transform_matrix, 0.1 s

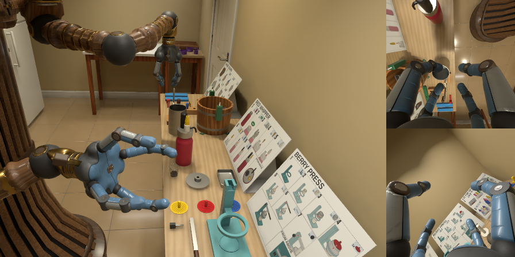R 649 -473 427, 95 -28 16, 18 2 -98, 135, tips 0 -77 179, 77 0 179, 0 77 179, -77 0 179. L 571 383 335, 0 0 -100, -63 -78 0, 60, tips 0 40 179, 40 0 179, 0 -40 179, -40 0 179. Base. Camera 725 -922 783, -1 88 -47, 100 4 6
right matrix: -0.267 0.176 0.947 0.649 -0.961 0.022 -0.275 -0.473 -0.069 -0.984 0.163 0.427; gripper: 0.135; thumb: 0.000 -0.077 0.179; index: 0.077 0.000 0.179; middle: 0.000 0.077 0.179; ring: -0.077 0.000 0.179
left matrix: 0.780 -0.626 0.002 0.571 -0.626 -0.780 -0.001 0.383 0.002 0.000 -1.000 0.335; gripper: 0.060; thumb: 0.000 0.040 0.179; index: 0.040 0.000 0.179; middle: 0.000 -0.040 0.179; ring: -0.040 0.000 0.179
base: 0.000 0.000 0.000

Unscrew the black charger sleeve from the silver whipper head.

right matrix: -0.157 0.157 0.975 0.645 -0.987 -0.042 -0.152 -0.427 0.018 -0.987 0.161 0.409; thumb: 0.000 -0.078 0.179; index: 0.077 0.000 0.178; middle: 0.000 0.078 0.178; ring: -0.078 0.000 0.178
left matrix: 0.716 -0.698 0.001 0.577 -0.698 -0.716 -0.001 0.367 0.001 0.000 -1.000 0.336
base: 0.000 0.000 -0.001
